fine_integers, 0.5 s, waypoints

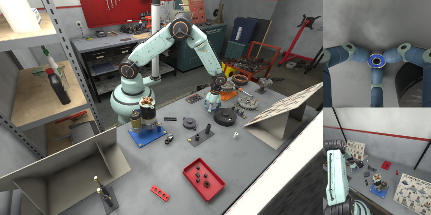R 361 376 1, 0 0 -100, 100 2 0, 21, tips 0 -20 132, 16 9 132, -15 8 131. Base. Camera 802 -302 658, -64 41 -65, 55 84 -1
36110,37641,109,21965,22442,-22,2093,0,-1969,13179,1572,934,13191,-1530,833,13147,0,0,0

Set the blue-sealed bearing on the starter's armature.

36109,37645,2138,21964,22444,-21,639,0,-1693,13022,1026,632,12937,-1113,635,12895,-3,0,0
